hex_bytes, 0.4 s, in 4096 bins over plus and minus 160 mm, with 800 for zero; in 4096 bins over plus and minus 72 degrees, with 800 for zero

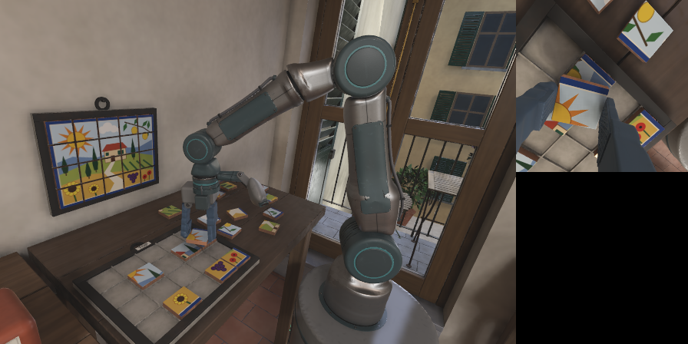R -90 417 603, 10 100 -1, 99 -10 -11, 55. Base. Camera 1332, 4 35 94, 99 -10 0

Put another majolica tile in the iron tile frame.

5F243A7AE7F9859496751800800800
